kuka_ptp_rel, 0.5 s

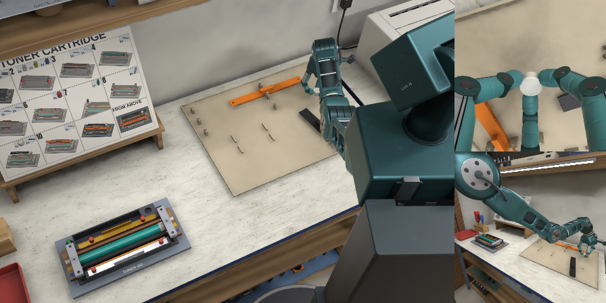R joints 0 47 51 -15 -61 -157, 684 -22 50, 0 0 -100, -94 34 0, 20, tips 0 -18 151, 17 10 152, -15 9 152. Torso joints 630. Base. Camera -452 328 1252, 59 -4 -80, -3 -100 3

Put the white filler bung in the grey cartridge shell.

PTP_REL {A1 0.02, A2 0.09, A3 0.29, A4 0.06, A5 -0.39, A6 -0.14}
GRIP(4.8)
SET_index({index_x 1.0, index_y 0.0, index_z 1.0})
SET_middle({middle_x -1.1, middle_y 0.0, middle_z 0.1})
SET_torso({t1 23.3})
